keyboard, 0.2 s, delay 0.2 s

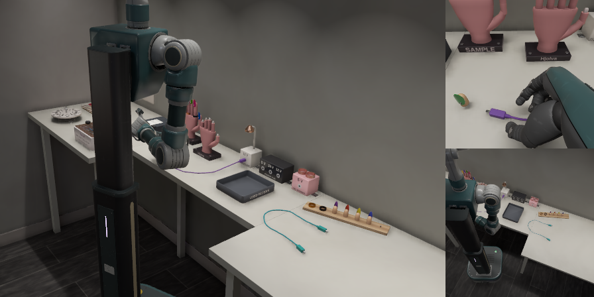R -255 770 1826, -21 82 54, 93 0 36, 16, tips 15 25 124, 15 69 126, 6 43 74, -10 40 66, -22 39 59. Base. Camera 823, 2 38 92, 100 -4 0

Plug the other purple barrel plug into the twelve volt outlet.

> a1 f14 w11
